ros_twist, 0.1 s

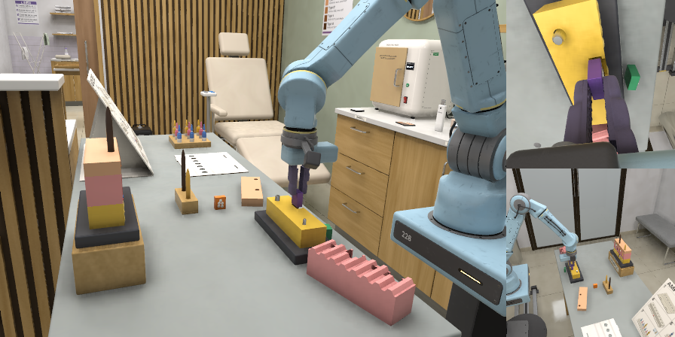R 491 -39 95, 1 -1 -100, -100 -1 -1, 11. Camera 832 620 360, -34 -89 -30, -94 35 3

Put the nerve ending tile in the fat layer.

twist: {linear: {x: 0.000, y: -0.003, z: -0.019}, angular: {x: 0.00, y: 0.00, z: 0.00}}
gripper: {position: 0.008}
